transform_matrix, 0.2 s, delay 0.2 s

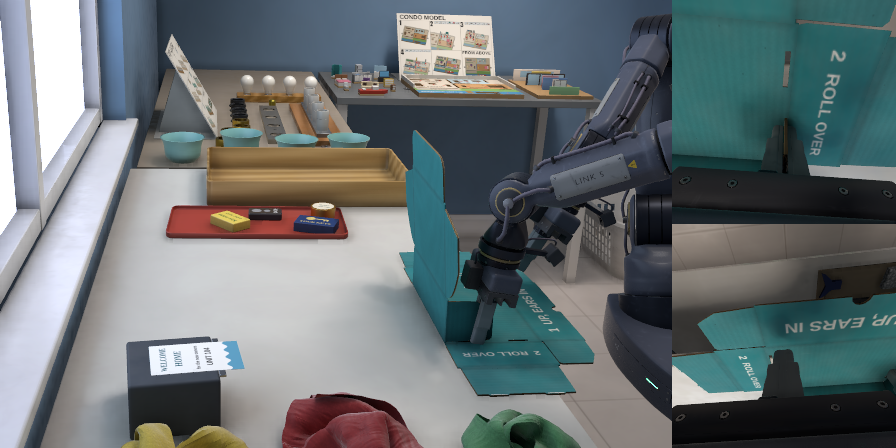R 377 -88 51, 47 -1 -88, 1 100 0, 0. L 515 114 16, 16 0 -99, 2 100 0, 2. Base. Camera 919 1252 596, -14 -93 -33, -99 14 4
right matrix: -0.882 0.009 0.471 0.377 0.007 1.000 -0.005 -0.088 -0.471 -0.001 -0.882 0.051; gripper: 0.000
left matrix: -0.987 0.016 0.159 0.515 0.015 1.000 -0.004 0.114 -0.159 -0.002 -0.987 0.016; gripper: 0.002
base: 0.000 0.000 0.000

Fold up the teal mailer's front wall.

right matrix: -0.859 0.016 0.511 0.308 0.013 1.000 -0.010 -0.038 -0.511 -0.002 -0.860 0.035
left matrix: -0.990 0.020 0.141 0.514 0.019 1.000 -0.008 0.114 -0.141 -0.005 -0.990 0.009; gripper: 0.000
